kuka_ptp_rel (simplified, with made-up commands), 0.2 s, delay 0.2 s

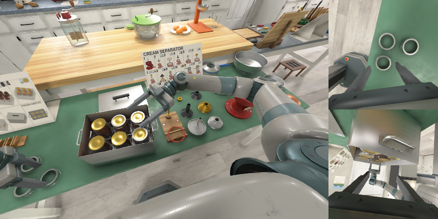R joints 59 46 -76 112 -43 48 -76, 452 -4 212, -31 91 -26, -95 -32 0, 100. L joints 70 83 -91 130 -105 76 -18, 389 441 73, 0 0 -100, 91 40 -1, 90. Torso joints 696. Base. Camera 125 -23 653, 58 -20 -79, -32 -95 0

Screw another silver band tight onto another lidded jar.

; hold
